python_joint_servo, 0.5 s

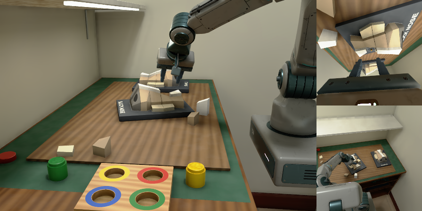R joints -83 41 -89 124 4 40 -100, 467 -39 128, 20 -63 -75, 98 16 12, 42. Torso joints 389. Base. Camera 409 924 334, 10 -95 -30, -99 -10 0
arm.servo_j([-1.446, 0.721, -1.555, 2.171, 0.071, 0.695, -1.743])
arm.gripper.move(0.042)
torso.move(0.389)
base.move(0.000, 0.000, 0.000)

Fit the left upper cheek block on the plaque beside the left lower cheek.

arm.servo_j([-1.308, 0.818, -1.409, 1.834, 0.421, 0.940, -1.315])
